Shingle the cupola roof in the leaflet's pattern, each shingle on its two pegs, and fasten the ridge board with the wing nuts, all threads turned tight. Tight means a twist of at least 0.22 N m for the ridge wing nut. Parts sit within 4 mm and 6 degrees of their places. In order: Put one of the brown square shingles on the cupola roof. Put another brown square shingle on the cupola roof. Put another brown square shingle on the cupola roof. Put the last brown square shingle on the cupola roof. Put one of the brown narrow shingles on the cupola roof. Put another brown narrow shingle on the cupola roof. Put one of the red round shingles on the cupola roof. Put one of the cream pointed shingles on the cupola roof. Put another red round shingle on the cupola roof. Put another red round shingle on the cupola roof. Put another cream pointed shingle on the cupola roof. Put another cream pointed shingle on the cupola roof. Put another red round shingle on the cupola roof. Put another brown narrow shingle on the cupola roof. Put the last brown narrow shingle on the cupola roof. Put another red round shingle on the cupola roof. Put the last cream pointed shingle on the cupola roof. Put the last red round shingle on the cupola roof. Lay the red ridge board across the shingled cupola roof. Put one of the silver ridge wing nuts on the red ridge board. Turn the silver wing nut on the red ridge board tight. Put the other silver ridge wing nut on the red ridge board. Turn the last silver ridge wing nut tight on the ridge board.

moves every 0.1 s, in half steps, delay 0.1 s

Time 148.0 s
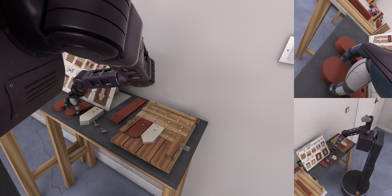C530 R422613411500600500420500560051t512508605i520571606m505571605r492533550l483533545e499547371

R544440478l500501499
R571446463e585466485
R589464451497500500500r499501499e597468470
R598482446496498501500
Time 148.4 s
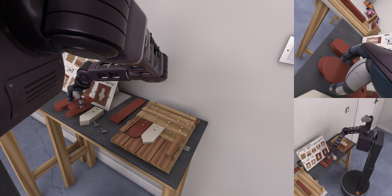C530 R430602407500600500420499560051t512508605i520571606m505571605r492534549l482533544e511542370

R598496446
R601500447496498501500
R601502447494498502500
R599502448494496502500
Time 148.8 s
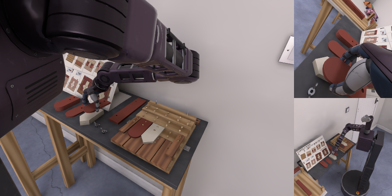C530 R451599396499600499419500559051t512508605i520571606m505571605r491535548l482534544e531537359

R598502446494496502500
R596500448495496504500e564446433
R599500448494496502500e557444431
R598500449494498502500e550444428
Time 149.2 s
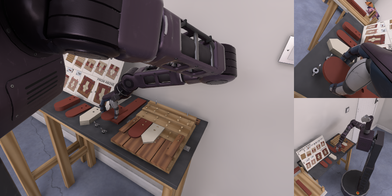C530 R472600385496600495418500557051t512508605i520571606m505571605r491535548l482534544e546529344

R598500449494498502500
R599500448494498502500
R599500448494498502500
R598500449
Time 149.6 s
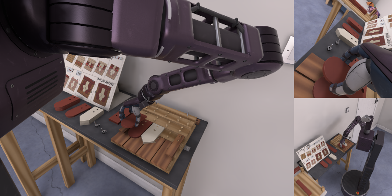C530 R493600374494599492417500556051t512508605i520571606m505571605r491535548l482534544e555518329

R596502450498496501500
R593506450498496501500
R581510457
R556514470
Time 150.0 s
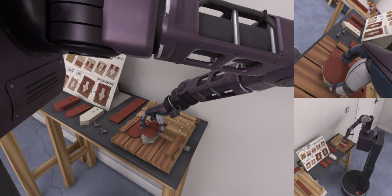C530 R514600363493599490416500554051t512508605i520571606m505571605r491535548l482534544e558514311

R531514485
R513508494
hold
R497500500499500498500
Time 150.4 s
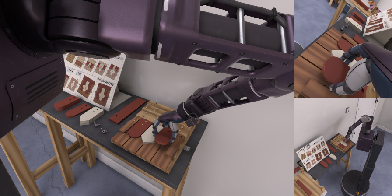C530 R522603359493599490416499554051t512508605i520571606m505571605r491535548l482534544e558514307

hold
hold
hold
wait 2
R497498503
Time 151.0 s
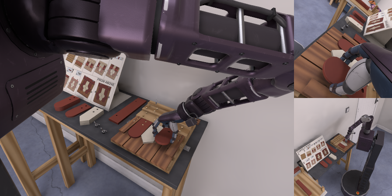C530 R522603359493599489416500554051t512508605i520571606m505571605r491535548l482534544e558514307

hold
hold
hold
R496504498503500500500
R496508498504500499500
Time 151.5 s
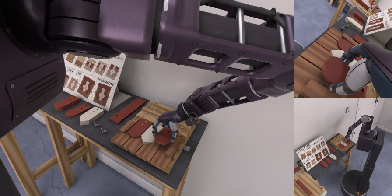C530 R522603359493599489416500554051t512508605i520571606m505571605r491535548l482534544e558514308

R496512498
R497514500502500499500
R497514500
R498510501
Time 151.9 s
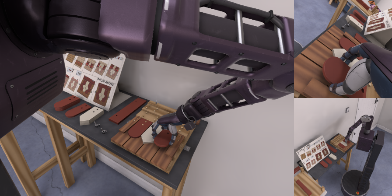C530 R522606359494599491416499554051t512508605i520571606m505571605r491535548l482534544e558515308

R497506500
hold
R497500500
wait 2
Rt500506500i499497500m500497500
Rt500501500i500500501m500500501
Rt500498500i500502500m500502500
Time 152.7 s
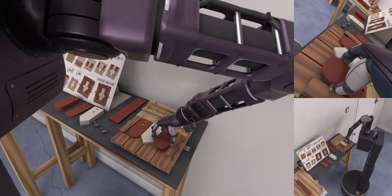C530 R522607359494599492416499554051t512508605i520571606m505571605r491535548l482534544e558515309

Rt500496500i500504500m500504500
Rt500496500i500504500m500505500
hold
Ri500501500m500503500
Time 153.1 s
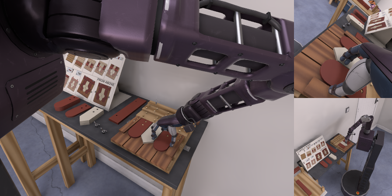C530 R522607359494599492416499554058t512504605i520575606m505575606r491535548l482534544e558515309

hold
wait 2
R498494501
R498484501
R491476505t500499500r500500502l500500501
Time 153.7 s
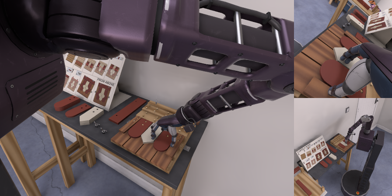C530 R522606359494599492416499554062t512503605i520576606m505577606r491535548l482534544e558515309

R478472510r500499503l500500503
R456478522m500499500l500499502
R429490537r500498503l500499504
R410498547i500501499r500499503e494514569
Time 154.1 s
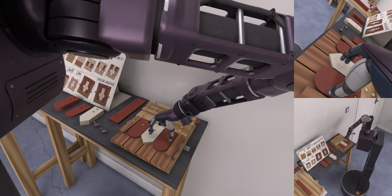C530 R518602361494599492416499554062t512502605i520576606m505577606r492534551l482533546e558514309

R402498554502500499500r500500502l500500503e488514587
R402498554r500500502e482514592
R399498551502500499500e475518593
R399498551r500500501
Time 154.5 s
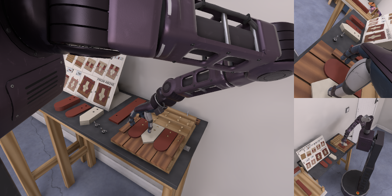C530 R499601372495600492416500554063t512502605i520577605m505576606r492533554l482533549e556517326

R401498552504502499500r500501501l501500501
R401500552504502499500
R401500552504500499500
R399500551503500497500
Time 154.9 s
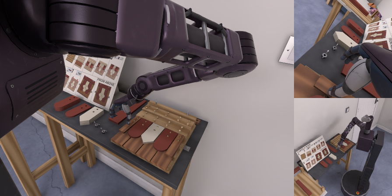C530 R478601382496600494416500554063t512502605i520577605m505576606r492533555l482533550e548524342

R401498552505500496500
R401498552
R401500552504500499500
R402500551506500498500
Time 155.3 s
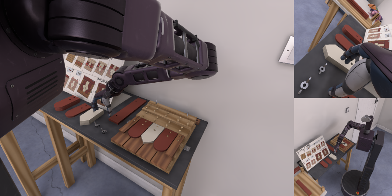C530 R458601394497600495416500554063t512502605i520577605m505576606r492534555l482533550e535533357

R402498551e414516559
R399498551503500497500e409510556
R401500552503500497500e404508550
R402500551e403504542
